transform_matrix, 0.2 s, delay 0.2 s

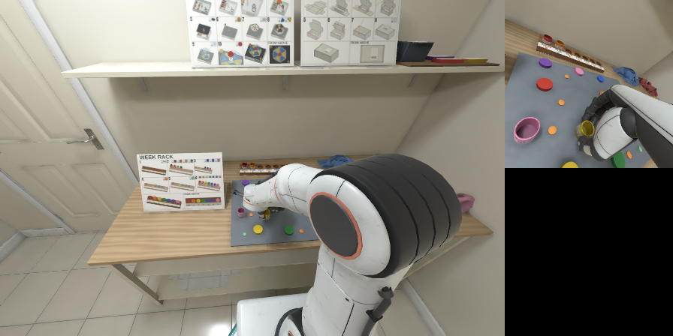R 523 35 47, 1 0 -100, 78 -63 1, 33, tips 21 39 176, 34 93 178, 9 92 178, -14 57 94, -31 56 85. Base. Camera 26 149 736, 77 -7 -63, -9 -100 0
matrix: 0.629 0.778 0.008 0.523 0.778 -0.629 0.002 0.035 0.007 0.005 -1.000 0.047; gripper: 0.033; thumb: 0.021 0.039 0.176; index: 0.034 0.093 0.178; middle: 0.009 0.092 0.178; ring: -0.014 0.057 0.094; little: -0.031 0.056 0.085
base: 0.000 0.000 0.000

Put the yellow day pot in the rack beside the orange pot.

matrix: 0.628 0.778 0.009 0.524 0.778 -0.628 0.001 0.035 0.006 0.006 -1.000 0.050; gripper: 0.013; thumb: 0.023 0.056 0.172; index: 0.032 0.083 0.176; middle: 0.009 0.084 0.175; ring: -0.014 0.057 0.087; little: -0.029 0.057 0.078
